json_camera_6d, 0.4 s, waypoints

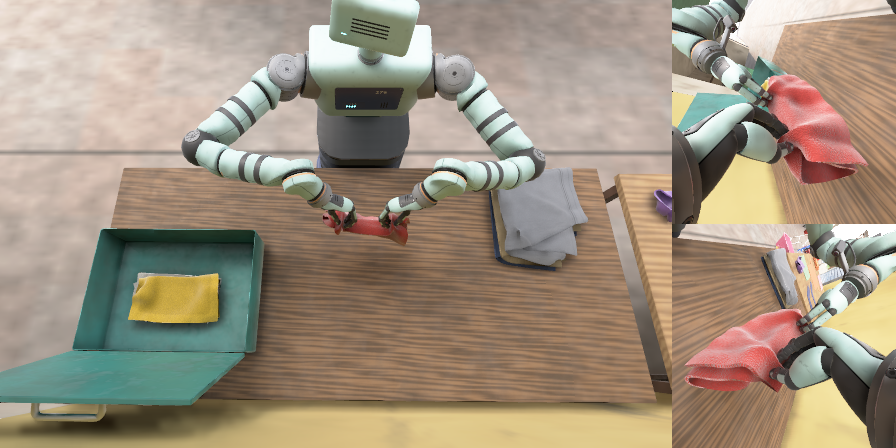R 15 -4 959, 1 63 78, 100 0 -1, 5, tips 15 33 104, 20 50 105, 4 50 105. L 158 -4 957, 0 63 78, 100 0 -1, 5, tips 11 -40 102, 18 -54 105, 4 -61 105. Base. Camera 1135, -1 -33 -94
{"right": {"position": [0.015, -0.004, 0.959], "rotation": [0.009, -0.776, 0.630, 1.000, 0.001, -0.013], "gripper": 0.005, "thumb": [0.015, 0.033, 0.104], "index": [0.020, 0.050, 0.105], "middle": [0.004, 0.050, 0.105]}, "left": {"position": [0.158, -0.004, 0.957], "rotation": [0.004, -0.778, 0.629, 1.000, 0.001, -0.005], "gripper": 0.005, "thumb": [0.011, -0.040, 0.102], "index": [0.018, -0.054, 0.105], "middle": [0.004, -0.061, 0.105]}, "base": [0.000, 0.000, 0.000]}

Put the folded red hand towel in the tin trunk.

{"right": {"position": [0.011, 0.010, 0.912], "rotation": [0.012, -0.747, 0.665, 1.000, 0.003, -0.015], "gripper": 0.000, "thumb": [0.017, 0.063, 0.086], "index": [0.016, 0.029, 0.095], "middle": [0.004, 0.039, 0.100]}, "left": {"position": [0.155, 0.010, 0.909], "rotation": [0.013, -0.748, 0.663, 1.000, 0.010, -0.009], "gripper": 0.000, "thumb": [0.017, -0.064, 0.087], "index": [0.017, -0.034, 0.097], "middle": [0.004, -0.050, 0.101]}, "base": [0.000, 0.000, 0.000]}
